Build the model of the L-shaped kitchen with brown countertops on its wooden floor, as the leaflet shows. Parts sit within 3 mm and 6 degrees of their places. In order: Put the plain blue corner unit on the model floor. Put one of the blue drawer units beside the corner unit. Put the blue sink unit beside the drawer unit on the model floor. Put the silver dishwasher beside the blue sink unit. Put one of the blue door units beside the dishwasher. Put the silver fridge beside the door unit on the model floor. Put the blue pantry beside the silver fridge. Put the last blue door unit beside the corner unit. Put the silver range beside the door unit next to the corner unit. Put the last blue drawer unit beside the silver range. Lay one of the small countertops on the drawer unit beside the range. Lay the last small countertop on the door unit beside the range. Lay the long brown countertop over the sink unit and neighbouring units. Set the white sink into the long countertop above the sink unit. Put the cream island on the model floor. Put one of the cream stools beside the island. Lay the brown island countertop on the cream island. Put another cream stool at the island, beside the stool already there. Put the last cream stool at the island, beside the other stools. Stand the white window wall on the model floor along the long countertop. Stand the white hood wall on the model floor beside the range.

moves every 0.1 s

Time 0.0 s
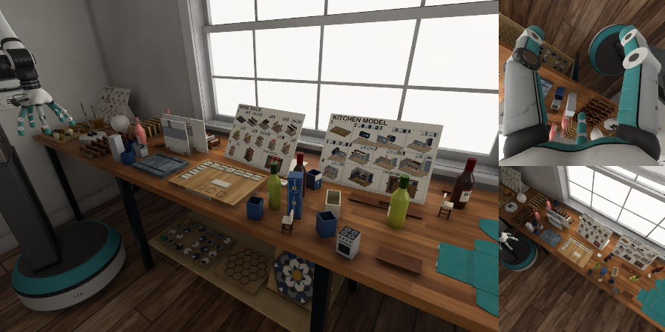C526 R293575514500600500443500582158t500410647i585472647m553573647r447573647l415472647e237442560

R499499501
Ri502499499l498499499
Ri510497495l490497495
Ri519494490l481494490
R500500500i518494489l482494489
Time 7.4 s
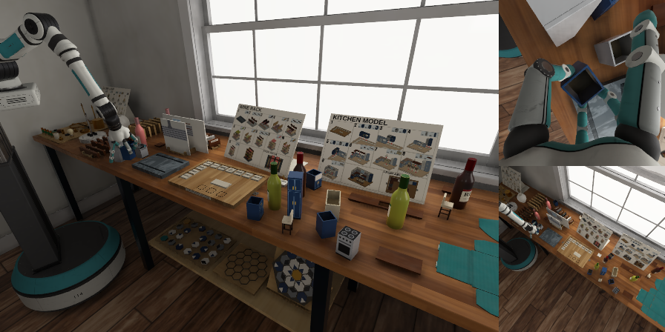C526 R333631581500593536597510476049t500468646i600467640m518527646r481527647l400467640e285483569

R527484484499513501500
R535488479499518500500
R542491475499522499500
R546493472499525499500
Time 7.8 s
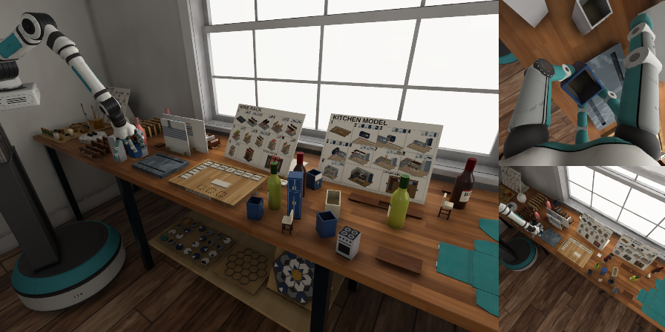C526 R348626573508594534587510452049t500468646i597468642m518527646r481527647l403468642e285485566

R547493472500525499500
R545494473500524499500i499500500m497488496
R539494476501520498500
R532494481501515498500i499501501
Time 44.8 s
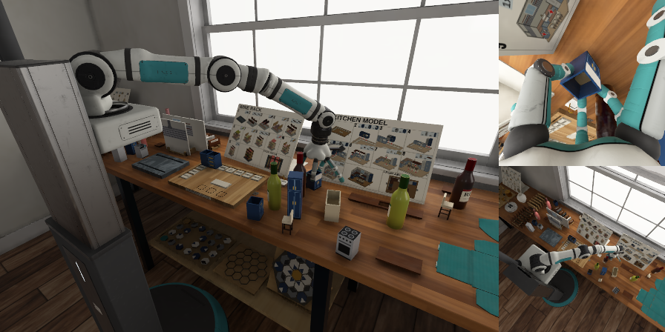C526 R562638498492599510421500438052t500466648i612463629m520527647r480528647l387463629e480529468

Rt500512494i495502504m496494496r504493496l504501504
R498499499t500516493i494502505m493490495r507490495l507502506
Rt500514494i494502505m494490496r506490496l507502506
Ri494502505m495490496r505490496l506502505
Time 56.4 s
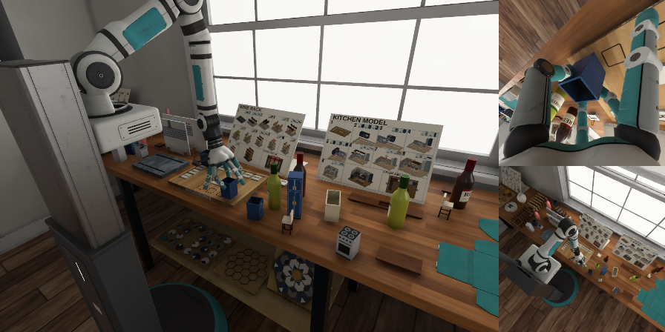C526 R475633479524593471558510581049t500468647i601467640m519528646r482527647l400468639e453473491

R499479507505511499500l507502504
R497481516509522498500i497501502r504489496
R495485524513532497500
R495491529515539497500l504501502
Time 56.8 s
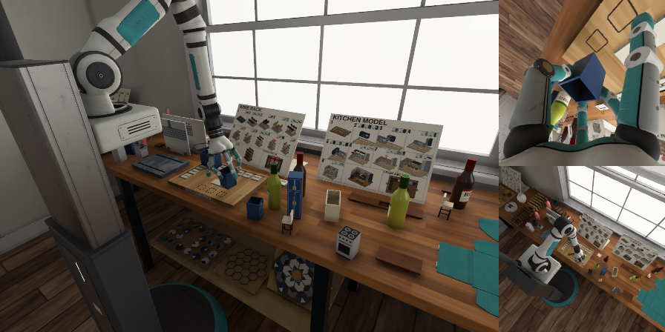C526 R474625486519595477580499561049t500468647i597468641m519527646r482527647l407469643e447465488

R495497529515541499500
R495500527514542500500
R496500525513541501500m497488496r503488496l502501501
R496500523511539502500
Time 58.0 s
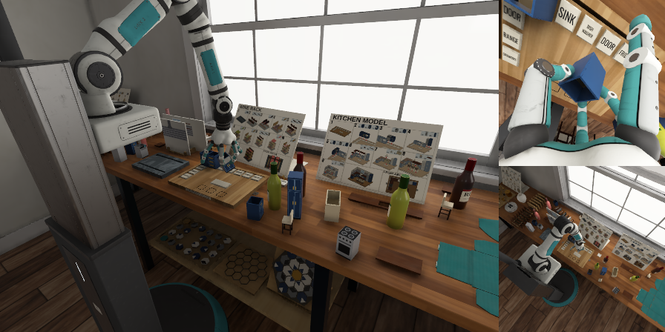C526 R468625519492599509541512410049t500468647i596469642m519527646r482526647l410471645e448467490

R495500527504543513500
R495501528502542514500
R495501529501541515500
R495503528501538514500
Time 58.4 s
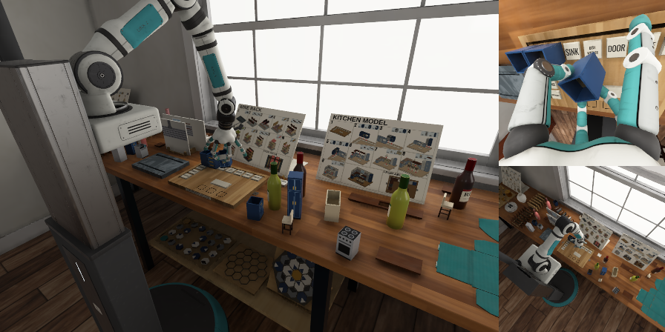C526 R466626532481596521477516404049t500468647i596469642m519527646r481526647l410471645e449471493

R495506526500532513500
R496512520500522510500m498488496
R497516513500513506500
R499511505500506503500
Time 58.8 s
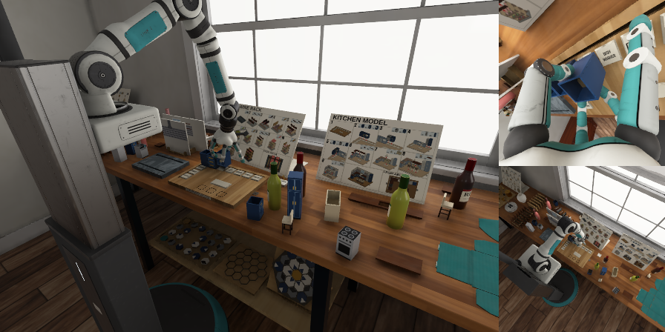C526 R464631541476593528443510419049t500468647i596469642m519527646r481526647l410471645e451478497

R500504500501502501500
R500500498
Rm499488496r501488495
hold
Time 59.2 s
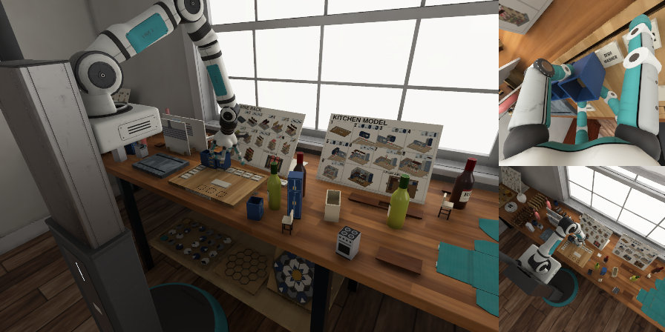C526 R464632542476593529441510420049t500468647i596469642m519527646r482526646l410471645e452479498

hold
R499500500
R497501500
R496502501499500499500
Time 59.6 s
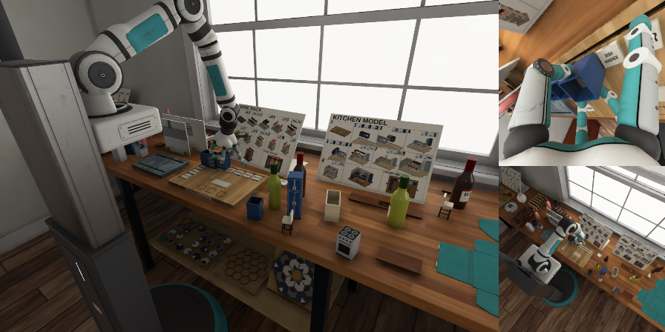C526 R463633542476593529441510420049t500467647i596469642m519526646r482526646l410471645e452480498

R496503501
R496504501
R497504500
R498504500m499488496r500488497
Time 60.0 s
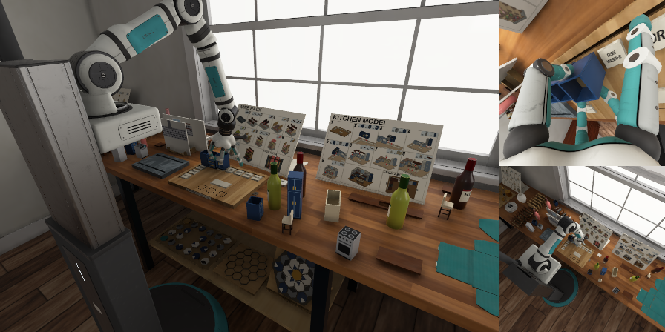C526 R462634543477593528441509420049t500467647i596469642m519526646r482526646l410471645e451481500

R499504499
R499505499
R500503499
R500501499
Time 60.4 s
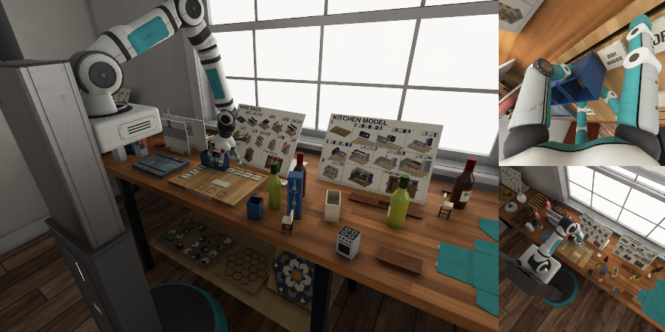C526 R462636543477593528441509420049t500467647i596469642m519526646r481526646l410471645e451482500

R500499499
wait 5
Rt500509497m499493498r501493498
Rt500502500m500499500r500499500
Rt500499500m501500500r499500500
Rm501500500r499501500
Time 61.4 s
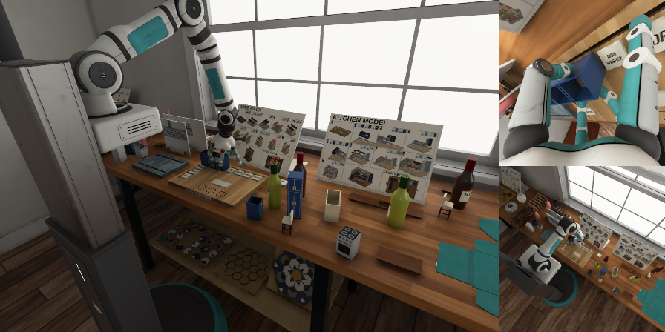C526 R462636543477593528441509420051t500465647i596469642m519527646r481527647l410471645e451482500

Rm501500500
Rt500500499m501501500r499501500
Rt500496500m503503500r497503500
Rt500495500i507498495m504505500r496504500l490497494
Ri512496491m503503500r497504500l485495491
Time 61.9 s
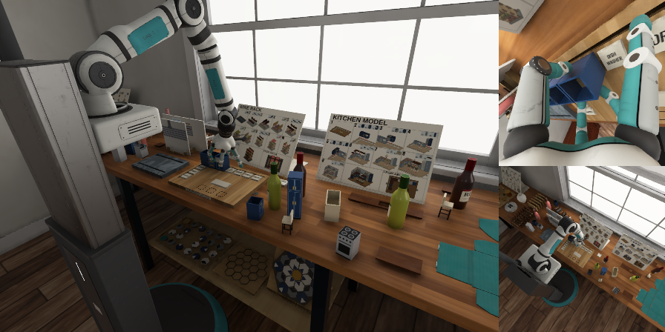C526 R462636543477593528441509420059t500462647i598468641m522530646r478529647l408470644e451482500

Rt500499500i512496490m501501500r499502500l482494488
R500497499t500499500i509497493m501501500r499502500l487496490
R500490499i506498495r499502500l492497493
R499484499i504499497l495498496
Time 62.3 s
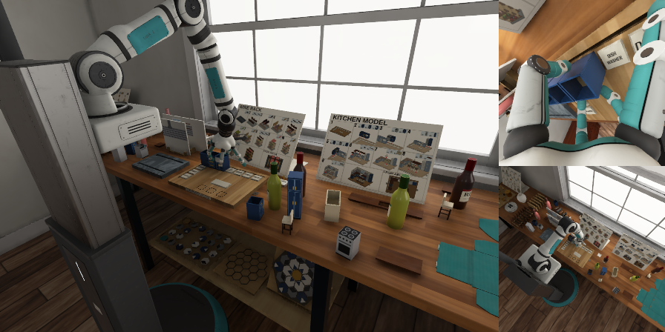C526 R462635543477593528441509420064t500460647i611464631m523532647r476532647l391464632e451481500

R497482499500499500500m501501500
R494483500499497499500t500498500m501502500r499502500
R491484500499494498500t500497500m502502500
R488485501499491498500
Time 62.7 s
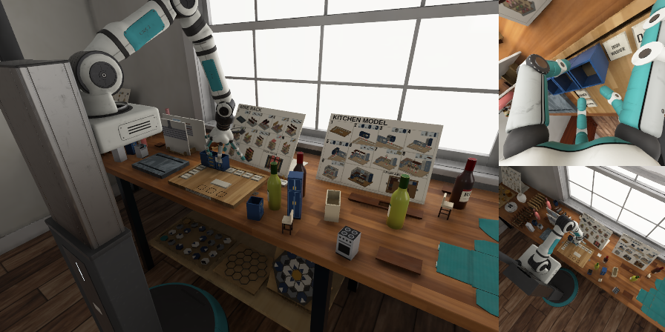C526 R460628543477594526445510417068t500458647i612464630m525534647r475534647l388463629e447475498

R485487501499489498500
R481490502499487498500
R475492503499483497500
R467493504498476496500
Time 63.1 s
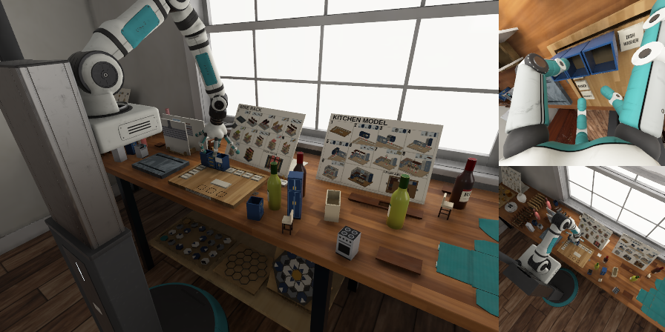C526 R451623544476595520463510408070t500457647i612464630m526535647r475535647l388463630e441470500

R458494505498469496500
R453494505497464497500
R452494505497461498500
R453494506498460500500
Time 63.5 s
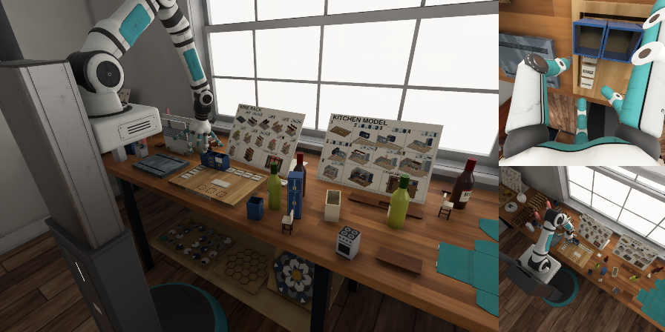C526 R432621547475597503514507401070t500457647i612464630m526535647r475535647l388463630e428468507

R453495506498459502500
R452495506497460504500
R450495506497462505500
R451496505498465506500
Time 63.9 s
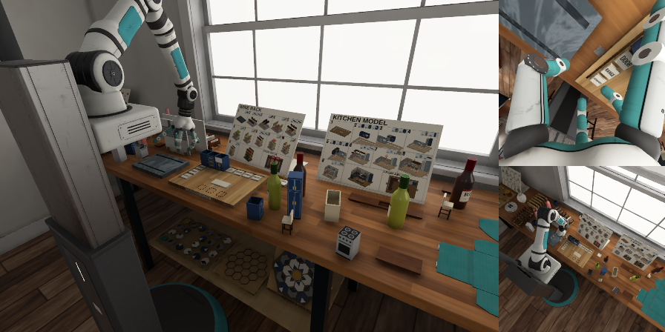C526 R411619550475595484567505426070t500457647i612464630m526535647r475535647l388463630e414469513

R456500504498472507500
R466505503499481506500
R479512502499490504500
R491514500500496502500
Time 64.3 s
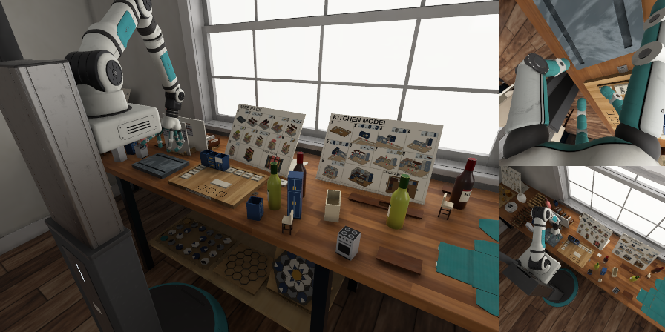C526 R396622551475593474586510450070t500457647i612464630m526535647r475535647l388463630e405474518

R498508499500499501500
R500501499
hold
hold
hold
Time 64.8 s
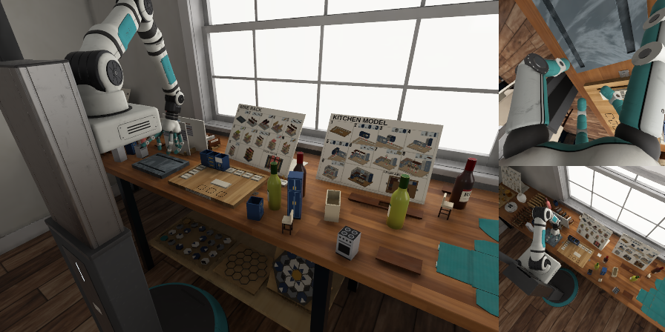C526 R395624551474593473587510451070t500457647i612464630m526535647r475535647l388463630e405476520

hold
hold
R501499498
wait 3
B500502500
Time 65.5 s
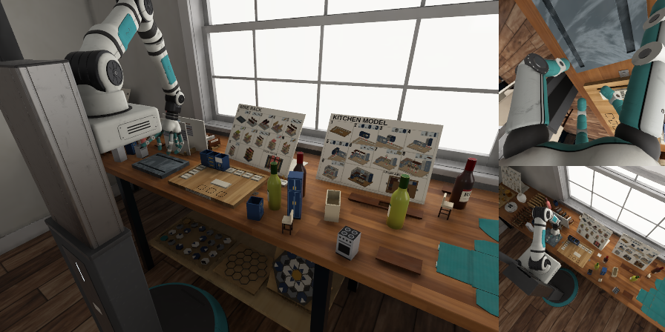C526 R396624551474593473587510451070t500457647i612464630m526535647r475535647l388463630e405476520

B500508500
B500519500
B500530500
B500540500
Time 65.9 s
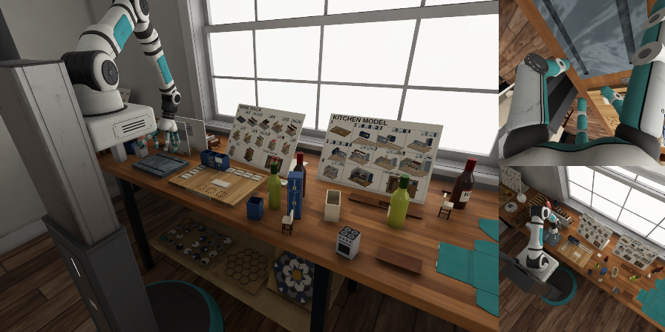C526 R388624557474593473587511451070t500457647i612464630m526535647r475535647l388463630e399476524

B500547501
B500552501
B500555501
B500556500
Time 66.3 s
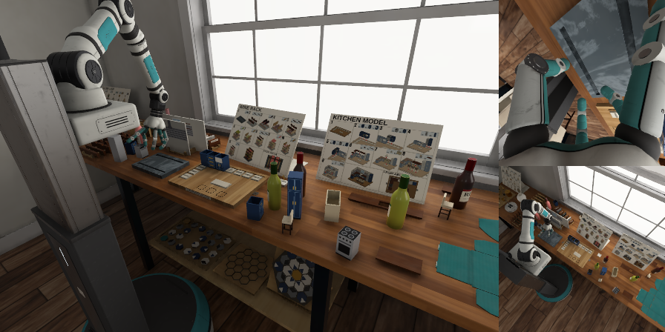C526 R369624570474593473587510451070t500457647i612464630m526535647r475535647l388463630e382476537

B500554500
B499549500
B499543501
B500535501
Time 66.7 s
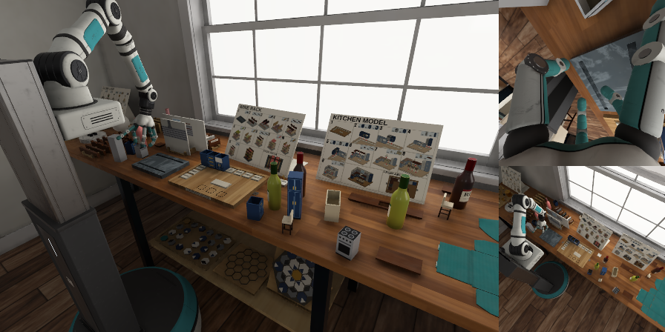C526 R352624582474593473587510452070t500457647i612464630m526535647r475535647l388463630e364476549

B500524500
B500513500
hold
hold
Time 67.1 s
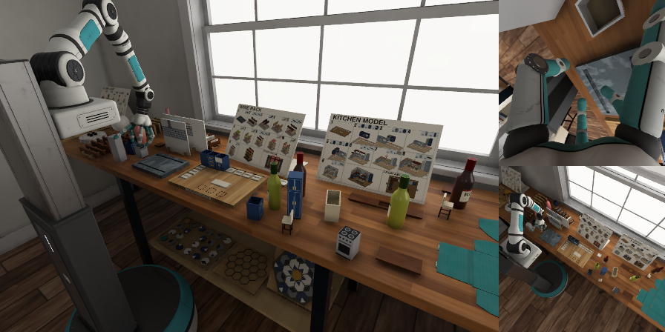C526 R349624585474593473587510452070t500457647i612464630m526535647r475535647l388463630e359476553

hold
hold
hold
R497499507
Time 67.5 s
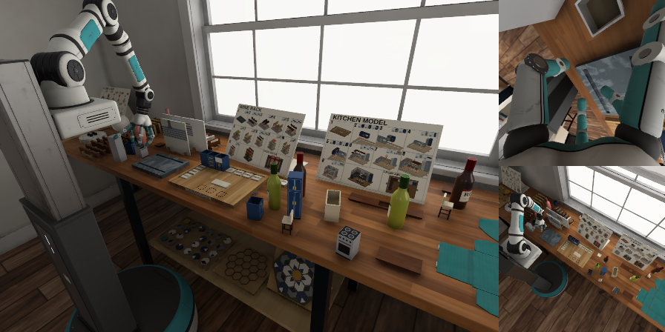C526 R349624585474593473587510451070t500457647i612464630m526535647r475535647l388463630e359476553

R494499515
R491499523
R490499527
R489498529
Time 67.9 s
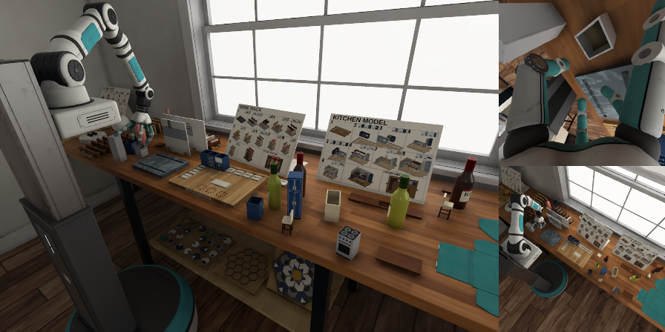C526 R345624596474593473587510452070t500457647i612464630m526535647r475535647l388463630e356480556

R489498528
R491499523
R493499517
R496499510
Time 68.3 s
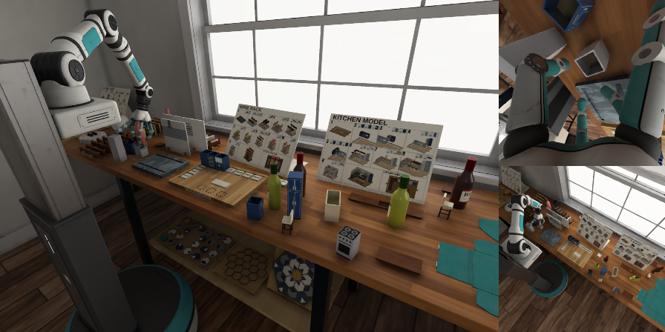C526 R341624605474593473587510452070t500457647i612464630m526535647r475535647l388463630e354485558

hold
R500499499
hold
R500499499
hold
R500500499
R500507498
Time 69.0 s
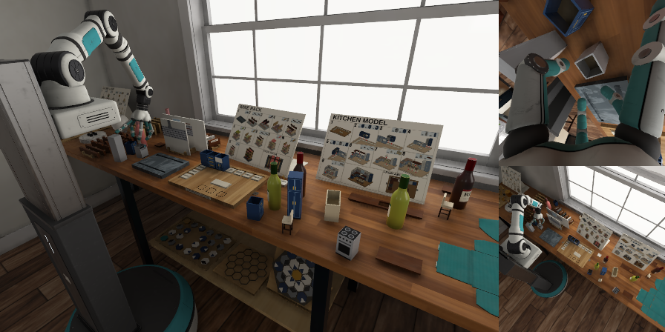C526 R341624606474593473587510451070t500457647i612464630m526535647r475535647l388463630e353486559

R500515498
R500522499
R500525499
R501523498
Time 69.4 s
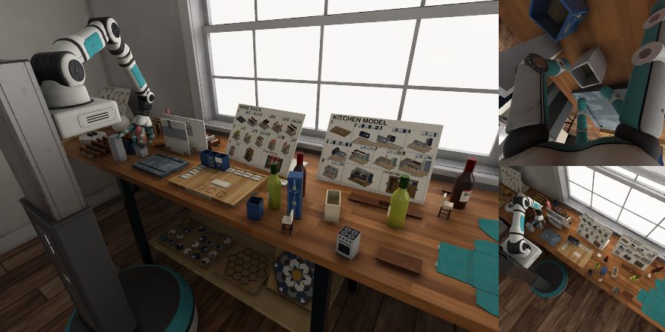C526 R341633606474593473587510452070t500457647i612464630m526535647r475535647l388463630e354493561

R501519499t500503500m499499500r501498500
R500515499t500506500m497496500r503496500
R500510499t500509500m495493500r505493500
R500504499501500500500t500510500m493492500r506491500
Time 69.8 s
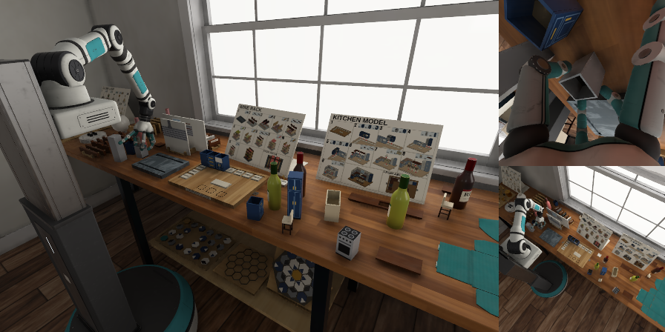C526 R341640606474593473587510451060t500462647i612464630m523531647r477531647l388463630e354499563

Rt500506500m493492500r504494500
Rt500501500m499500500r503496500
Rt500505498m499497499r502497499
R500500498t500511496i498500502m498494497r504494497l502501502
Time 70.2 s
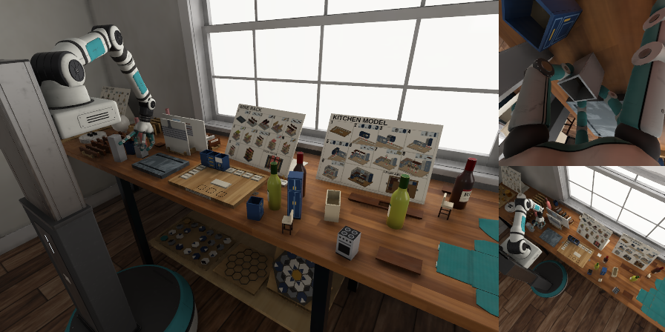C526 R341640606474593474587510451051t500466647i612464630m519528647r481527647l388463630e354499563

Rt500516493i495501505m495490495r506491495l506502505
Ri492502506m495489495r506490495l506502505
Ri492503506m495490496l506502505
R501497499i494502504r504490496l506502505
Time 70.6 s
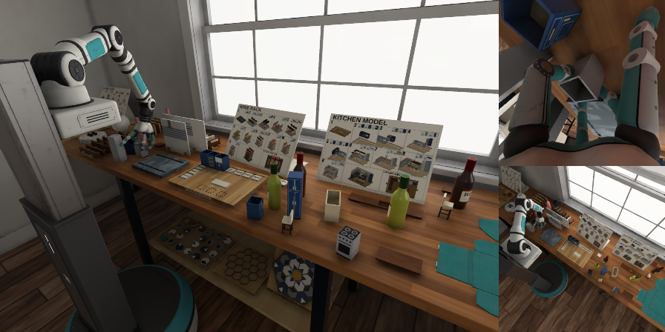C526 R341640606474593474587510452049t500468646i601467639m519527646r482526646l394465635e354499563

R501490499i498501501l506502505
R500482499m496490496l506502504
R500472499
R500464499
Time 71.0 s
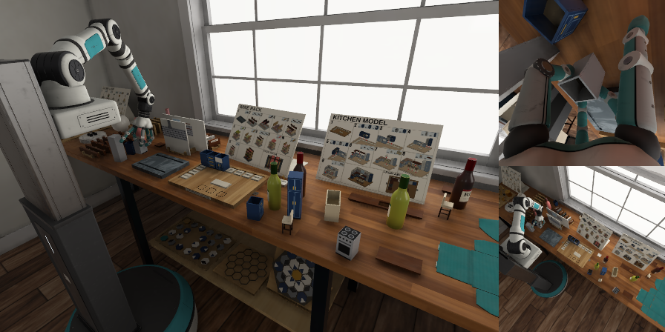C526 R341632606474593474587511452049t500468646i596469643m519527646r482527646l401468640e354493562

R500455499i504499497r504489496l505502503
R500448498
R500441499r503489496l505502503
R500438499
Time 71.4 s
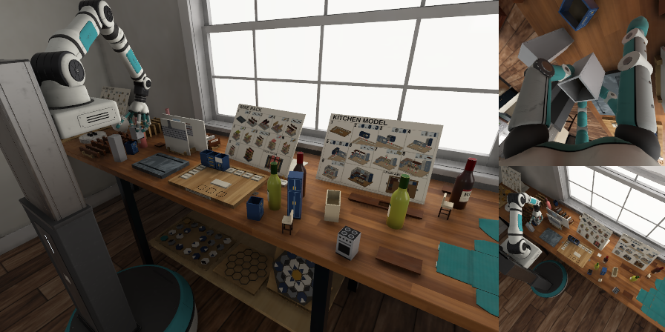C526 R341609606474593474587511452049t500468646i595469643m519527646r482526646l406469643e353477554

R501437499m497489497l503501501
R504439497499501500500
R517448489500505499500r503489496l503501501
R531461482500510498500
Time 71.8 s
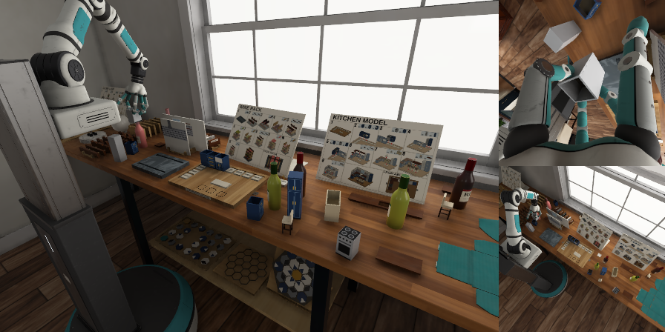C526 R346586603474594476584510447049t500468646i595469643m519527646r482526646l410471644e354462543

R544481475500513497500
R551499471501515496500
R554508470501516496500
R554509470501517496500
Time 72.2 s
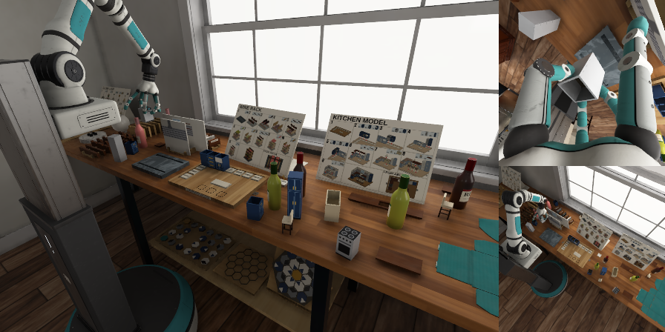C526 R367585592474595483570507429049t500468646i595469643m519527646r482526646l410471645e363454533

R554509469501519497500m498488496r502488496
R554508469501520497500
R554508469501520497500
R554508470501521497500
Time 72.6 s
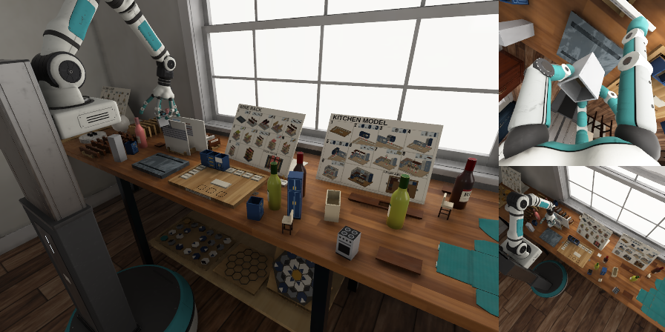C526 R390589579474596493546506412049t500468647i595469643m519527646r482526646l410471645e373452526

R554509469502522498500
R554509469502522498500
R554509469501522499500
R554509470501522499500
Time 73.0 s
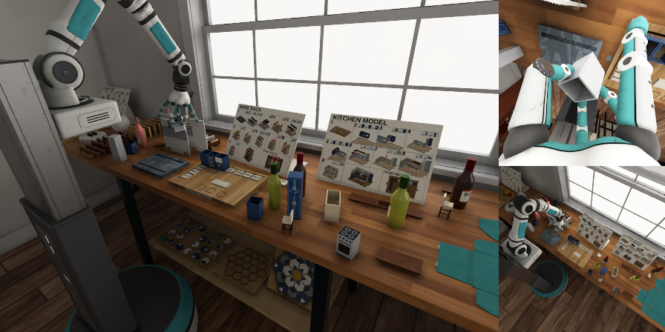C526 R414593567474597504515508401049t500468647i595469643m519527646r482526646l410471645e385452519

R554509470502522500500
R553509470502522501500
R553509470501521501500
R554509470501520502500
